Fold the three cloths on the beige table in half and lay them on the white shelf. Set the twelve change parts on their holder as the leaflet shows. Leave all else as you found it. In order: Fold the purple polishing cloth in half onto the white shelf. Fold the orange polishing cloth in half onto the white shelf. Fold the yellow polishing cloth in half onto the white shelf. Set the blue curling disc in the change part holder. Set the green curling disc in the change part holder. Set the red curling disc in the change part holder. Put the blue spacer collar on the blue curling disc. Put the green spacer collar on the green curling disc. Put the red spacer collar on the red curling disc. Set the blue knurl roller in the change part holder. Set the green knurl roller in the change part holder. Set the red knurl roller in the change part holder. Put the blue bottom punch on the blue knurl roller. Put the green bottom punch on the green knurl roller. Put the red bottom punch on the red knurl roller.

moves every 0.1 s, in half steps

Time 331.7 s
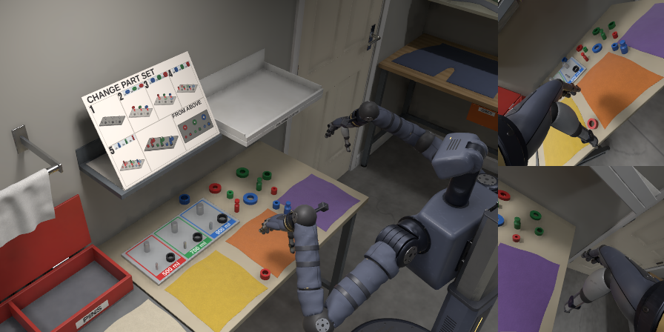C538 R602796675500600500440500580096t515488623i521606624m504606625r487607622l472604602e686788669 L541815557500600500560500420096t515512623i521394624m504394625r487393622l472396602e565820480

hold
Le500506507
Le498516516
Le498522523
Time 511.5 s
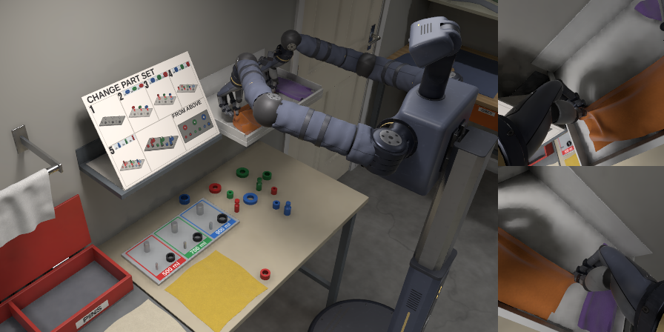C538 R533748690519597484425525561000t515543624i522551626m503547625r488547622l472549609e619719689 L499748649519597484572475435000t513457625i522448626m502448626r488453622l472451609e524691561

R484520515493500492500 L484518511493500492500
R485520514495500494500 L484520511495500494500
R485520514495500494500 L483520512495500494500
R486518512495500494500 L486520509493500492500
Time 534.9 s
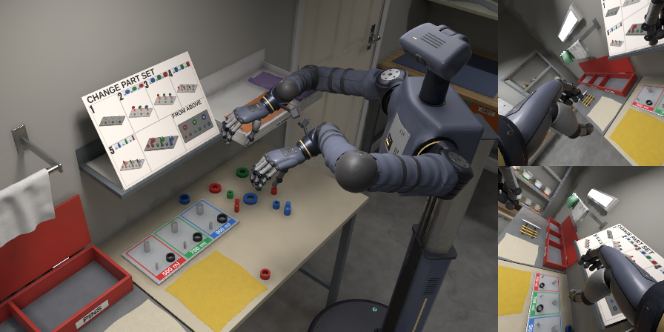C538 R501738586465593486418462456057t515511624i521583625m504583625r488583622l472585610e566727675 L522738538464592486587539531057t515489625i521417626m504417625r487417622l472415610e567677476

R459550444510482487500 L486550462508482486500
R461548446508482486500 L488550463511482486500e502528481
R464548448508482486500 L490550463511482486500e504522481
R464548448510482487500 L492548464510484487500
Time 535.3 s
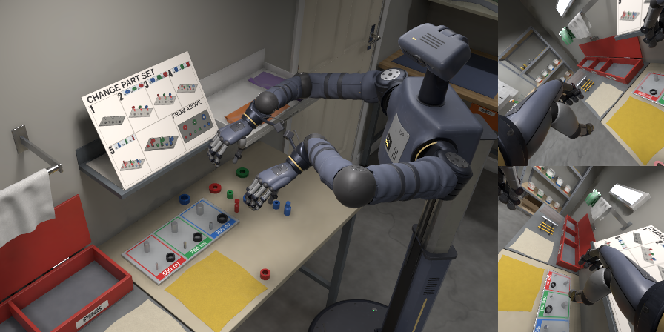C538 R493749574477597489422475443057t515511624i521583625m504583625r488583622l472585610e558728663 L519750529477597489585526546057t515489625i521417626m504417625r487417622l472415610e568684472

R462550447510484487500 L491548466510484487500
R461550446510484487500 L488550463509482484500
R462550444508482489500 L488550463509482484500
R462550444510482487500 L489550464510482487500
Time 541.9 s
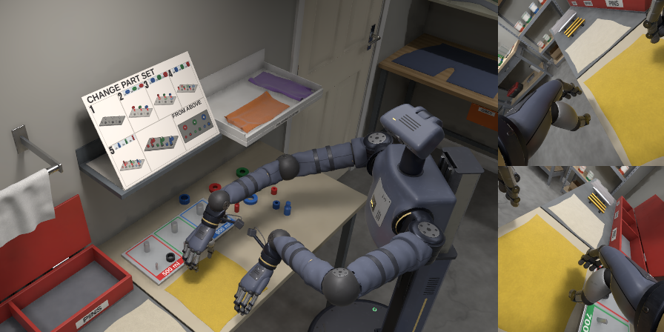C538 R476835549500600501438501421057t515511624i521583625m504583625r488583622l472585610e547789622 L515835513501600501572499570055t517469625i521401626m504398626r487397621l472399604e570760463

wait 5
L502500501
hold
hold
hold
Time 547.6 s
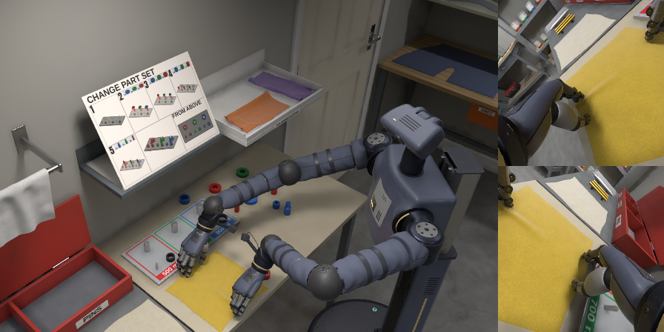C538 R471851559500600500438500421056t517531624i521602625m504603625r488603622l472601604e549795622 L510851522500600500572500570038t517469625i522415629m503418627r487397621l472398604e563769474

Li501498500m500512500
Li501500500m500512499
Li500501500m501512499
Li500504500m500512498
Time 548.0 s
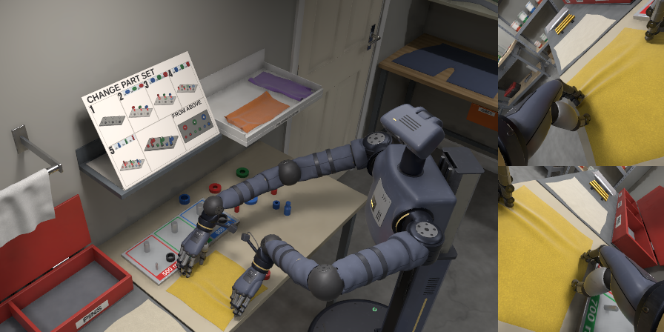C538 R471851559500600500438500421056t517531624i521602625m504603625r488603622l472601604e549795622 L510850522500600500572500570033t517469625i522416629m504428627r487397621l472398604e563769474

Li500507500
Li500508500m500506499
Li499509500
Ri501503499m500487500 Li499509500
Ri501490502m500483500
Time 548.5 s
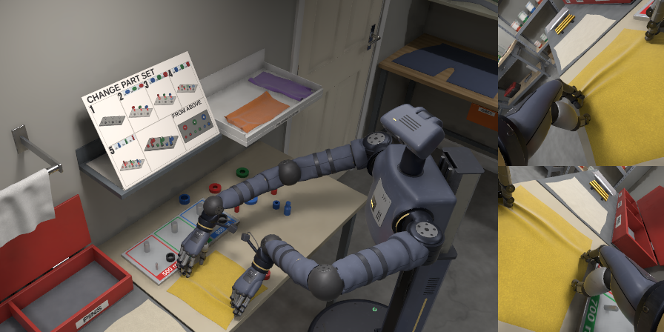C538 R471851559500600500438500421056t517531624i521602625m504601625r488603622l472601604e549795622 L510850522499600500572500570028t517469625i522417629m504434626r487397621l472398604e563769474

Ri501483503m499485501
Ri501483503m499488501
Ri500490502m500489501
R502506504m501488500
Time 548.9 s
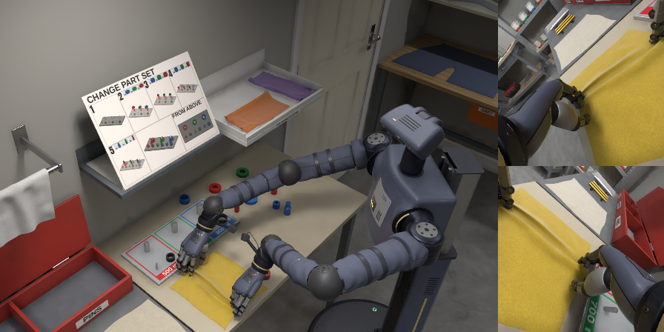C538 R470850558500600500439500421039t517531624i522587629m503582626r488603622l472601604e549795622 L510850522499600500572500570028t517469625i522418629m504435626r487397621l472398604e563769474

Ri500495500m501488499
Ri500492500m500488499
Ri500490500m500490499
Ri499488500
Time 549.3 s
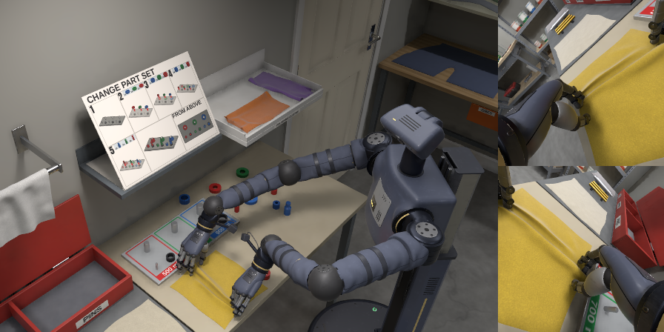C538 R470851558500600500438500421030t517531624i522586629m504567625r488603622l472601604e549795622 L510850522499600500572500570028t517469625i522418629m504435626r487397621l472398604e563769474

Ri499487500
hold
Ri500490499
hold
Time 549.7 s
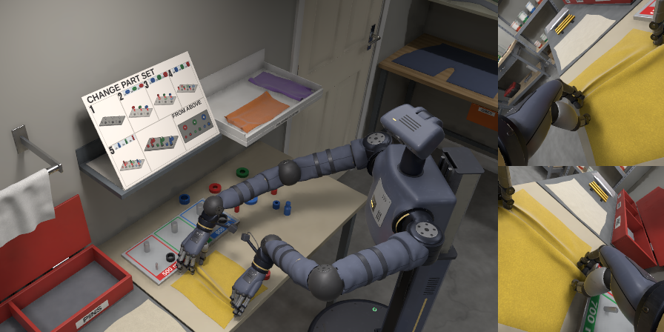C538 R470850558500600500438500421025t517531624i522578628m504565625r488603622l472601604e549795622 L510850522499600500572500570028t517469625i522418629m504435626r487397621l472398604e563769474

Ri500491499
Ri499490498
hold
Ri499490498
Ri500492498
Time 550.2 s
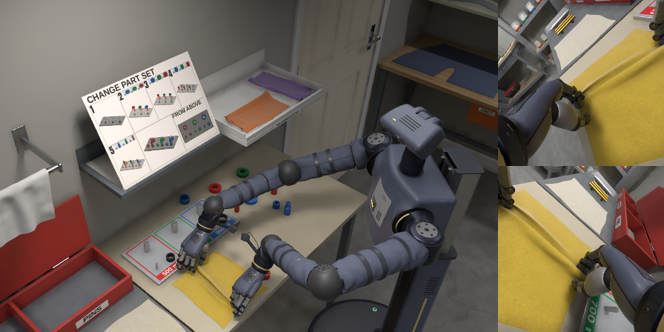C538 R471851558500600500438500421022t517531624i521571627m504565625r488603622l472601604e549795622 L510850522499600500572500570028t517469625i522418629m504435626r487397621l472398604e563769474

hold
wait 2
L504504501
L504500501
L503496502i500507500
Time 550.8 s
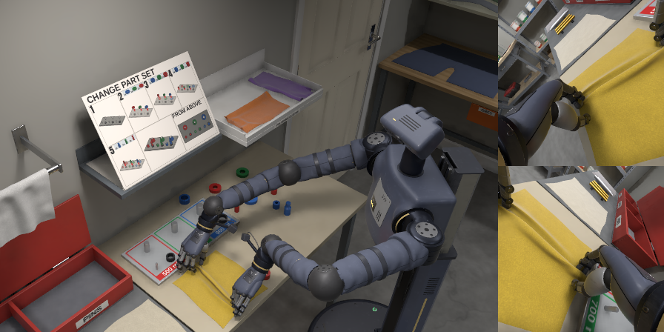C538 R471851558500600500438500421020t517531624i522568626m504564625r488603622l472601604e549795622 L510850522500600500572500570026t517469625i522421629m504435626r487397621l472398604e563769474

L502494501i500506499
hold
Li500503499
Li499505499
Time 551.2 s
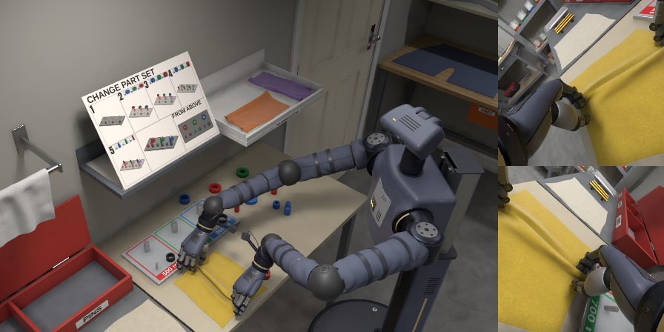C538 R471851558500600500438500421020t518531624i522568626m504564625r488603622l472601604e549795622 L511850522501600501572499570022t517469625i522428628m504435626r487397621l472398604e563768474

Li499505499
Li500504498
Li500492499m500490500
hold
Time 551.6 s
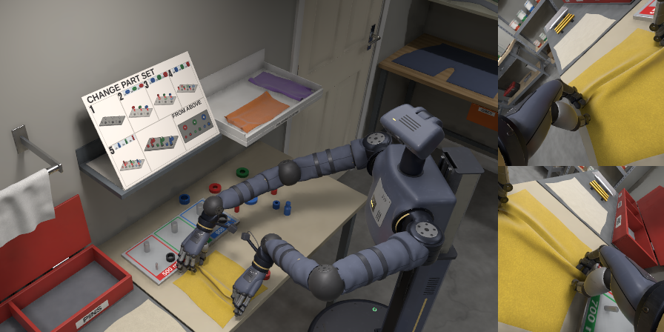C538 R471851558500600500438500421020t518531624i522568626m504564625r488603622l472601604e549795622 L511849522501600501572499570022t517469625i521431626m504433626r487397621l472398604e563768474

Li500488500m500489500
Li500488499m500488500
Li500489499m500488500
Lm500490500
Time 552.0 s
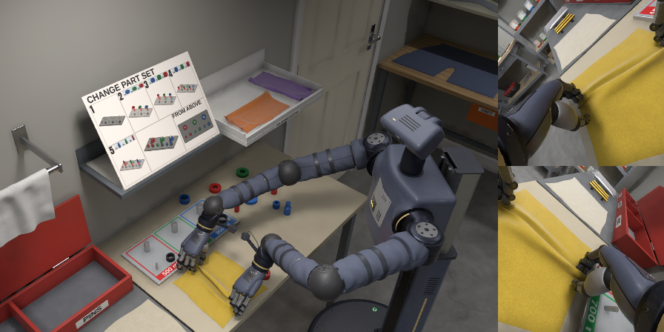C538 R471851558500600500438500421020t518531624i522568626m504564625r488603622l472601604e549795622 L511849522501600501572499570038t517469625i521415626m504417626r487397621l472398604e563768474

hold
hold
hold
hold
L500502500502500497500
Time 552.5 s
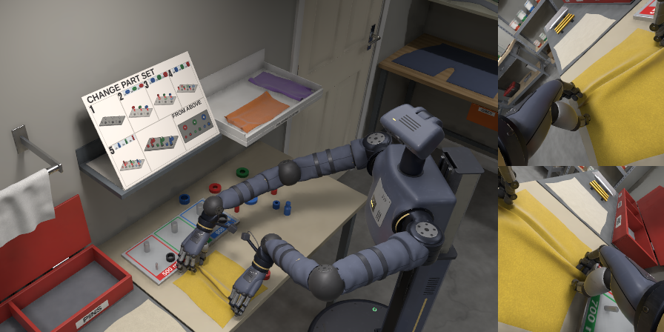C538 R471851558500600500438500421020t518531624i522568626m504564625r488603622l472601604e549795622 L511849522501600501572499570042t517469625i521412625m504412626r487397621l472398604e563768474

L498502499508502493500
L498502499508500493500
L498502499506500495500
L500502500504500495500
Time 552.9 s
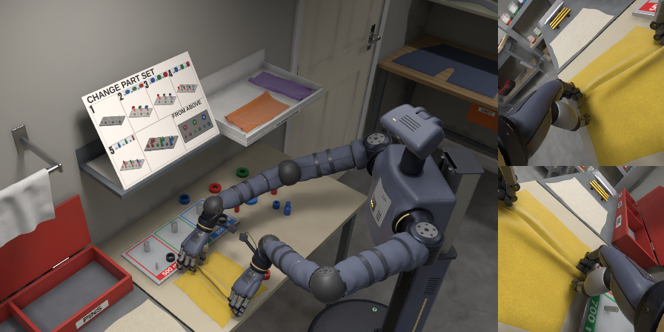C538 R471851558500600500438500421020t518531624i522568626m504564625r488603622l472601604e549795622 L511850522505600506572492569042t517469625i521412625m504412626r487397621l472398604e564769472

L500502500
L497502498
L496502495
L493502492
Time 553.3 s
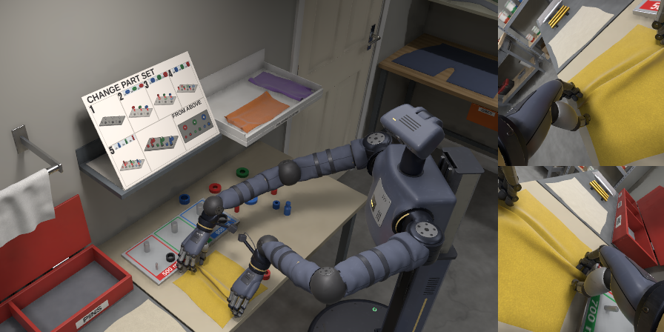C538 R471851558500600500438500421020t518531624i522568626m504564625r488603622l472601604e549795622 L510850521506600506572491569042t517469625i521412625m504413625r487397621l472398604e564769472

L491502488
L491502488
L490502490m500498500
L490502490
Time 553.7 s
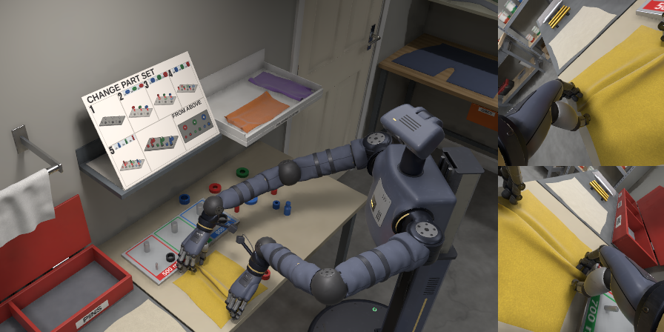C538 R471851559500600500438500421020t518531624i522568626m504564625r488603622l472601604e549795622 L508850519506600506572491569041t517469625i521412625m504414625r487397621l472398604e565769471

L493502490
L493502492
L495500494
L497498498499500502500
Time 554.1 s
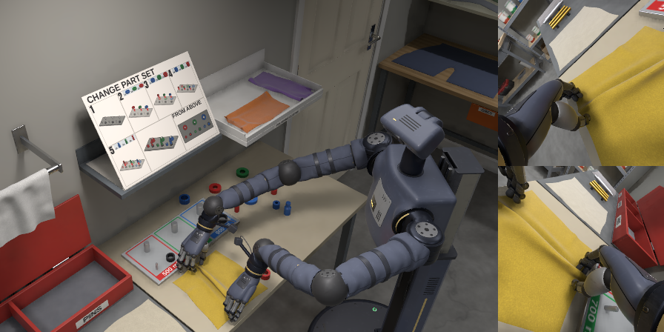C538 R471851559500600500438500421020t518531624i522568626m504564625r488603622l472601604e549795622 L507850518506600506572491569041t517469625i521413625m504414625r487397621l472398604e565769471

L498496499498500503500
L500494503496500505500
L502494504494500505500e494488508
hold
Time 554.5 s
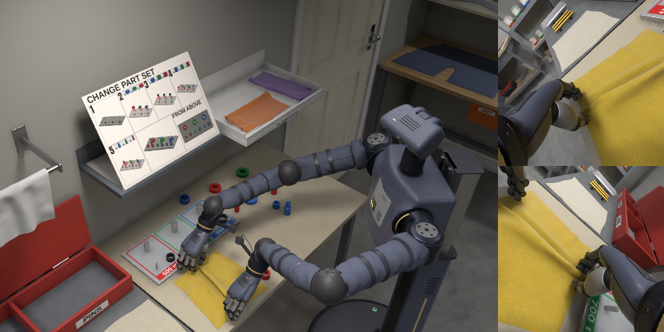C538 R471851558500600500438500421020t517531624i522567626m504564625r488603622l472601604e549795622 L507849517503600503572496569042t517469625i521412625m504412625r487397621l472398604e565768471

hold
hold
Li500507500m500508500
Li500514500m500512500
Lm500512500
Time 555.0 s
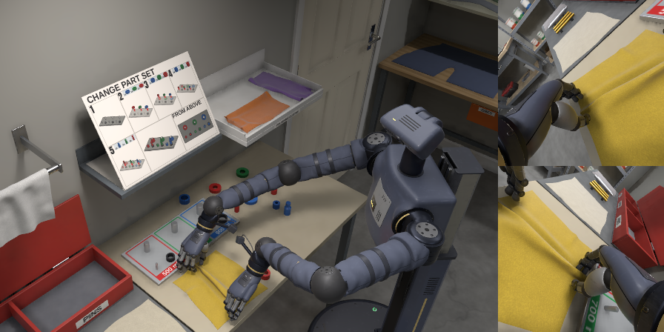C538 R471851558500600500438500421020t518531624i522567626m504564625r488603622l472601604e549795622 L507849518503600502572496569035t517469625i521419625m504419625r487397621l472398604e564767472

Lm500507500
hold
hold
hold
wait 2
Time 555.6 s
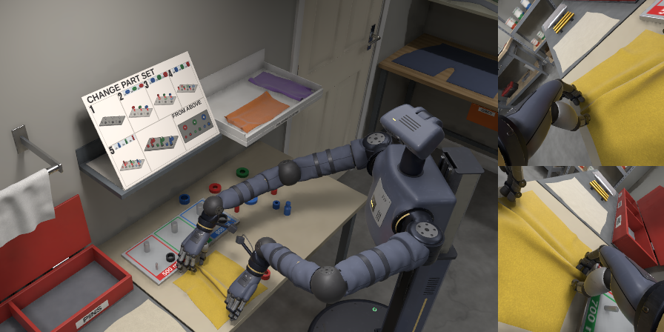C538 R471851558500600500438500421020t518531624i522567626m504564625r488603622l472601604e549795622 L507849518503600502572496569028t517469625i521426625m504426625r487397621l472398604e564767472

L502494507499500502500
L506490515498500503500
L510494517
L511500516
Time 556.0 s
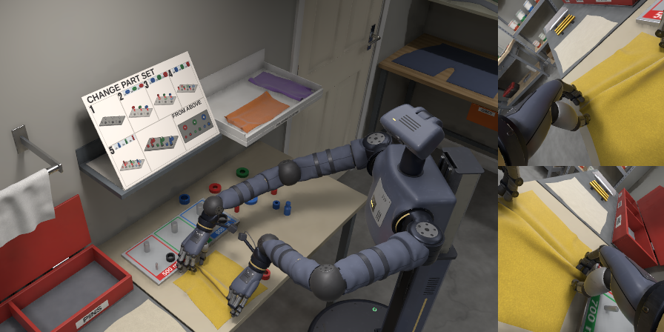C538 R471851559500600500438500421020t518531624i522567626m504564625r488603622l472601604e549795622 L509848520501600501572498569028t517469625i521426625m504426625r487397621l472398604e564767473

L507504510
L503508502
L500510497
L496510495
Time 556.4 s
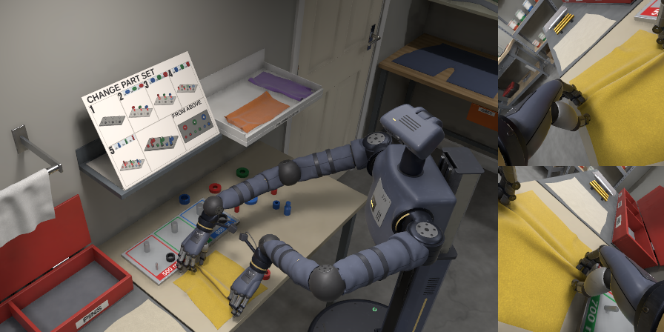C538 R471851558500600500438500421020t518531624i522567626m504564625r488603622l472601604e549795622 L509849521501600501572498569028t517469625i521426625m504426625r487397621l472398604e563768473

L494508495
L494508495
L496506495
L498504496
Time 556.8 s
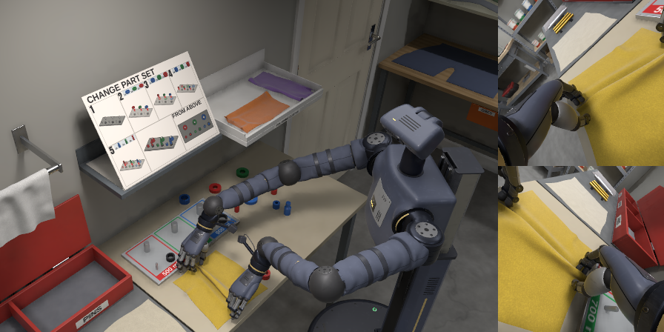C538 R471851558500600500438500421020t518531624i522567626m504564625r488603622l472601604e549795622 L508851520501600501572498569028t517469625i521426625m504426625r487397621l472398604e564769473

hold
L498502499
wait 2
L498502499504500495500
L496500495509500492500
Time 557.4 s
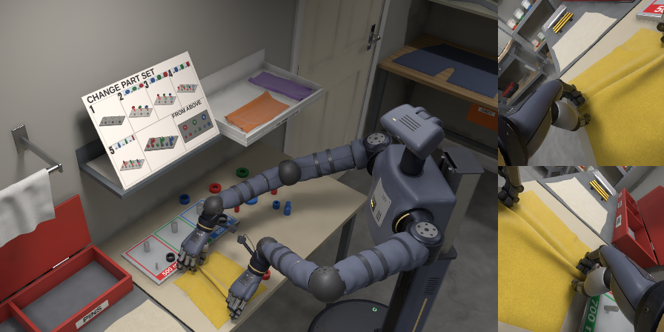C538 R471851559500600500438500421020t518531624i522567626m504564625r488603622l472601604e549795622 L508851519502600502572497569027t517469625i521427625m504427625r487397621l472398604e564769473

L495500494509500492500
L493500492508500493500
L493502492
L492502491
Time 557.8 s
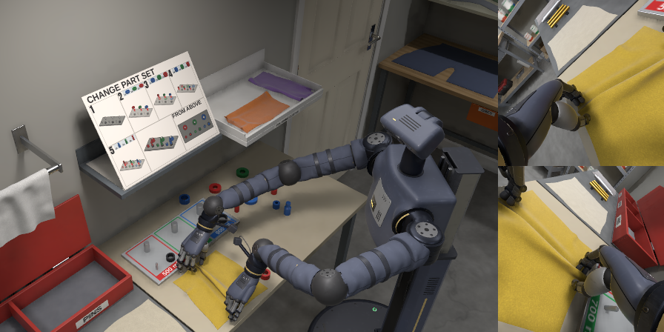C538 R471851559500600500438500421020t517531624i522567626m504564625r488603622l472601604e549795622 L507850518507599507572490569026t517469625i521429625m504428625r487397621l472398604e565769471

L492502491
L492502491
L493502492
L495502494
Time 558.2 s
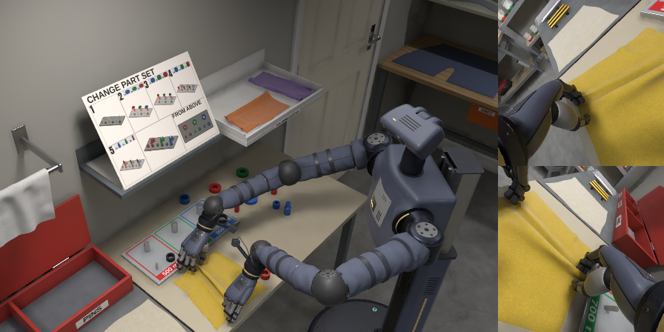C538 R471851559500600500438500421020t517531624i522567626m504564625r488603622l472601604e549795622 L505850517507599508572490569026t517469625i521429625m504428625r487397621l472398604e565769470

hold
hold
L500498500497500500500
L500496500496500502500
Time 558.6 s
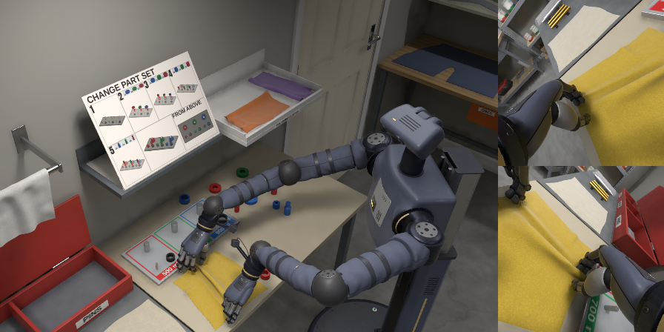C538 R471851559500600500438500421020t517531624i522567626m504564625r488603622l472601604e549795622 L505850516507600507572490569027t517469625i521428625m504427625r487397621l472398604e565769470

L500492503496500505500
L505488506495500506500
L509490512495500506500
L512496514495500504500e493490510
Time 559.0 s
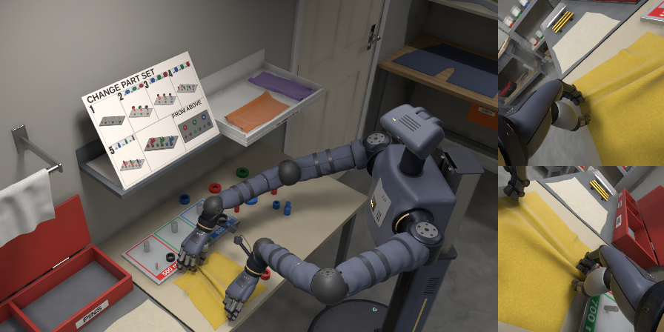C538 R471851559500600500438501421020t517531624i522567626m504564625r488603622l472601604e549795622 L506848517503600503572496569028t517469625i521427625m504426625r487397621l472398604e565768471

L510500513495500504500
L507500510
L505502506
hold
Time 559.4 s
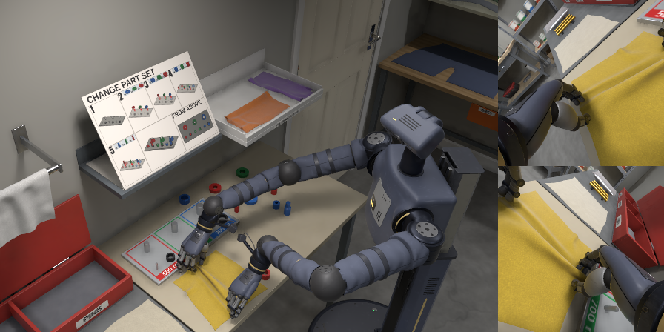C538 R471851559500600500438500421020t517531624i522567626m504564625r488603622l472601604e549795622 L508848519501600501572499569028t517469625i521427625m504426625r487397621l472398604e564767473

hold
hold
L502506504
L504510505
L502510504
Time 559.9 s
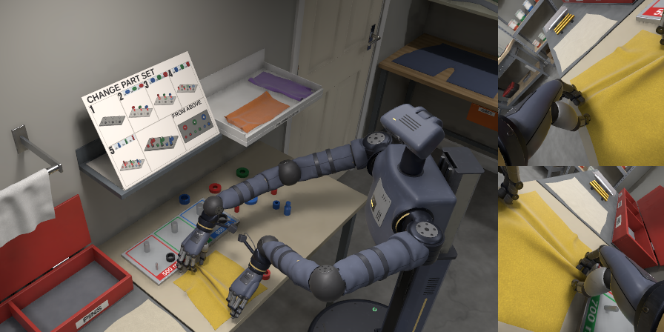C538 R471851559500600500438501421020t518531624i522567626m504564625r488603622l472601604e549795622 L508850520501600501572498569028t517469625i521427625m504426625r487397621l472398604e564768473

L502508501
L500508500
L500506500
hold
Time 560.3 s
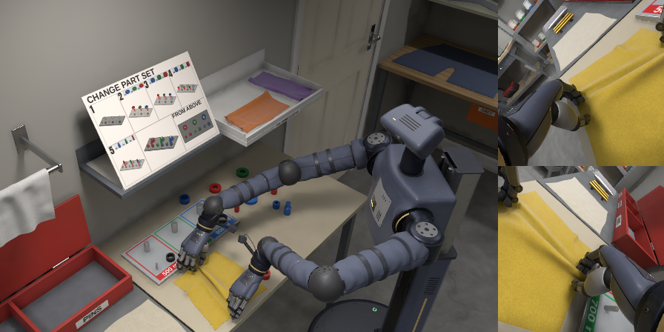C538 R471851559500600500438501421020t518531624i522567626m504564625r488603622l472601604e549795622 L508851520501600501572499569028t517469625i521427625m504426625r487397621l472398604e563769473

hold
Li501508501m499508502
hold
Li500508501m500509501
Li499509500m500511499
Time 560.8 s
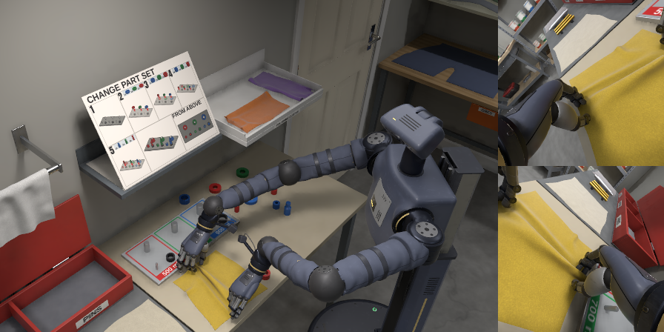C538 R471851559500600500438500421020t518531624i522567626m504564625r488603622l472601604e549795622 L508850520500600501572499569022t517469625i522434626m503430628r487397621l472398604e563769473

Li499509499m501512498
Lm500511498
hold
hold
